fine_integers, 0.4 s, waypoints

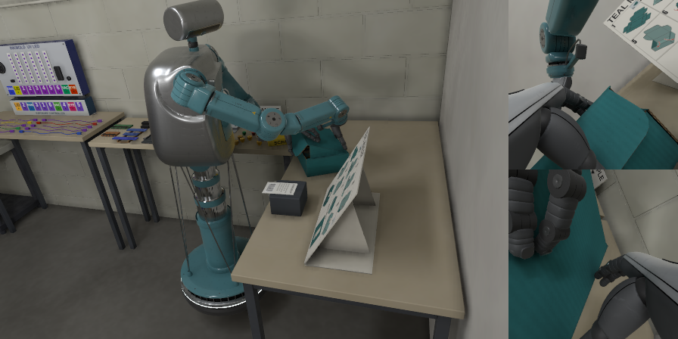R 599 -27 94, 27 2 -96, -7 100 0, 96, tips 14 -12 122, 21 108 123, 4 106 125. L 448 -61 105, 52 -13 -85, -82 21 -53, 96, tips 16 18 120, 21 -106 124, 4 -106 125. Base. Camera 348 -1530 811, -7 88 -47, 99 2 -12
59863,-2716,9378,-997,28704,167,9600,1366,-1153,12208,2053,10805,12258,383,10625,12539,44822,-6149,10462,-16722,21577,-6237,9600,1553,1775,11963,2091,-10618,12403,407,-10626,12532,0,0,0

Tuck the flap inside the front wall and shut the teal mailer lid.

59566,-2786,8393,-1117,28811,26,8901,1983,-663,12410,2443,9194,12724,377,10643,12537,48282,-5700,12379,-17213,22171,-5306,9600,1053,1375,12163,2085,-10611,12425,390,-10668,12461,8,10,-1
